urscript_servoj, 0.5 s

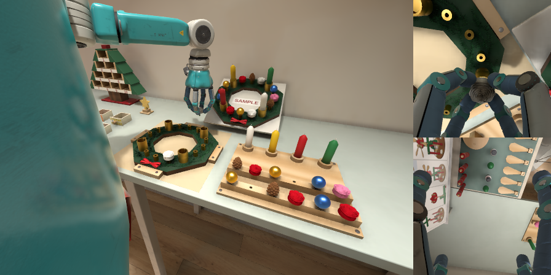R joints 101 56 -73 75 -74 104 133, 520 -255 407, 0 0 -100, 0 100 0, 126, tips 0 -73 123, 72 0 123, 0 72 123, -72 0 123. L joints 22 74 -25 88 -104 86 53, 406 543 96, -1 0 -100, 75 66 0, 21, tips 0 17 122, 18 0 122, 0 -17 122, -17 0 122. Torso joints 555. Base. Head 57 31. Camera 126 75 314, 47 72 -51, 83 -55 0
servoj([1.7596, 0.9704, -1.2658, 1.3010, -1.2931, 1.8173, 2.3154]) # right
rq_move(0) # right
set_thumb([0.000, -0.073, 0.123]) # right
set_index([0.072, 0.000, 0.123]) # right
set_middle([0.000, 0.072, 0.123]) # right
set_ring([-0.072, 0.000, 0.123]) # right
servoj([0.3788, 1.2857, -0.4348, 1.5442, -1.8189, 1.5078, 0.9275]) # left
rq_move(212) # left
set_thumb([0.000, 0.017, 0.122]) # left
set_index([0.018, 0.000, 0.122]) # left
set_middle([0.000, -0.017, 0.122]) # left
set_ring([-0.017, 0.000, 0.122]) # left
set_torso([0.555])
set_base([0.000, 0.000, 0.0000])
set_head([0.9881, 0.5395])

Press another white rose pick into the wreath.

servoj([0.3626, 1.2873, -0.4317, 1.5211, -1.8260, 1.4874, 0.9520]) # left
rq_move(242) # left
set_thumb([0.000, 0.006, 0.116]) # left
set_index([0.002, 0.000, 0.114]) # left
set_middle([0.000, 0.000, 0.113]) # left
set_ring([0.000, 0.000, 0.113]) # left
set_base([0.000, 0.000, 0.0004])
